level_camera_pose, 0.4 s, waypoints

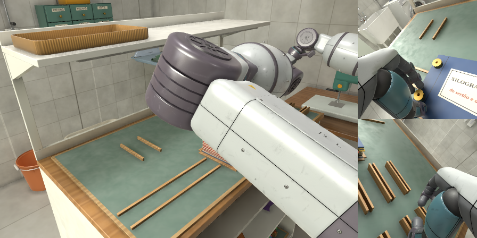R 415 393 1108, 0 100 0, -97 0 25, 14, tips 24 34 133, 26 82 135, 9 54 93. L 172 433 712, 1 100 1, 99 -1 15, 28, tips 21 -33 153, 34 -82 154, 9 -82 154. Base. Camera 519, -1 43 90, 100 2 0
R604598527500600500403500525014t500500500i500500500m500500500 L543608428501600501599499515028t500500500i500500500m500500500 B500500500

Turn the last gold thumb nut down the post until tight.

L543608428500600499579501561029
